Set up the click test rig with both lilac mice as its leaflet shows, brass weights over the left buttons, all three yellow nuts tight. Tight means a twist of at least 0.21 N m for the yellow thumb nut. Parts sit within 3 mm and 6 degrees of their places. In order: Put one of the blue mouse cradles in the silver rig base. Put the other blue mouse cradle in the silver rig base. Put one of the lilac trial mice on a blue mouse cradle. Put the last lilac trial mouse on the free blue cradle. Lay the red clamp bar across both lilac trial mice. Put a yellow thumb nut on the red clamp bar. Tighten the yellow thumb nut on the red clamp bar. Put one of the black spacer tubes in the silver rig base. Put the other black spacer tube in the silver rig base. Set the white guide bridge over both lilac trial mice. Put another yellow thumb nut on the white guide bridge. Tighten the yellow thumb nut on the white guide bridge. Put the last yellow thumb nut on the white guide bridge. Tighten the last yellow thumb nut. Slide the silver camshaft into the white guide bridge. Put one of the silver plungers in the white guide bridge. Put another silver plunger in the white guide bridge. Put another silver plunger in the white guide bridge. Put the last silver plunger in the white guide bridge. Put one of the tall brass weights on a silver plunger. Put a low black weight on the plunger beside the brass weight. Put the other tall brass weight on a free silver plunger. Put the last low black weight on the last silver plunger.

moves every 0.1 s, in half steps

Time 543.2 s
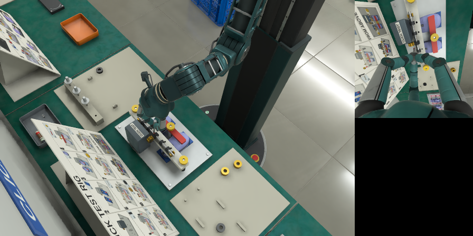C560 R489715365491600501599509492006t500489652i510506652m490506652e546683415

R579528460500500500500
R552542475
R524548488
R506538495
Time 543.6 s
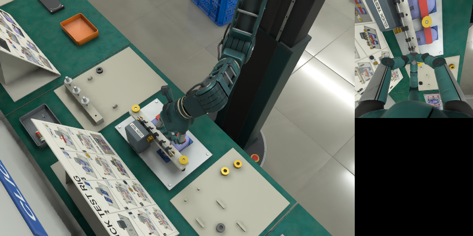C560 R501723359490600501599510492006t500489652i510506652m490506652e550683416

R502522499
R500510500
hold
hold
